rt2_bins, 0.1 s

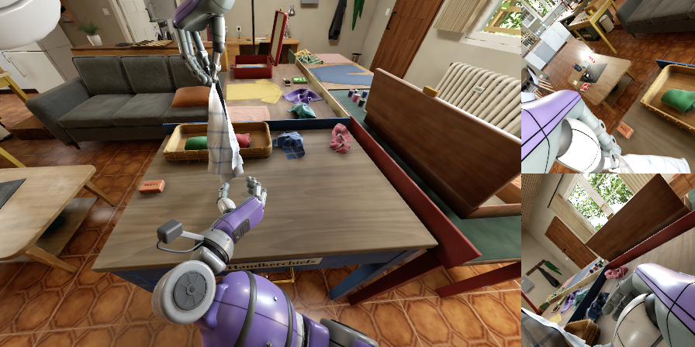R 452 22 959, 96 17 -21, 17 -99 0, 40, tips 15 19 124, 21 74 126, 4 74 125, -12 75 122. L 583 62 1155, -11 1 -99, -34 -94 3, 0, tips 15 -41 125, 22 -50 126, 4 -47 126, -12 -47 122. Base. Head -5 45. Camera 182 -7 1264, 70 -6 -71, -9 -100 0

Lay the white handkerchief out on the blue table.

0 135 130 127 128 124 124 172 128 129 128 128 127 128 128 126 128 128 127 128 128 128 128 128 128 128 254 128 128 128 128 128 128 128 128 128 128 128 128 128 128 128 128 128
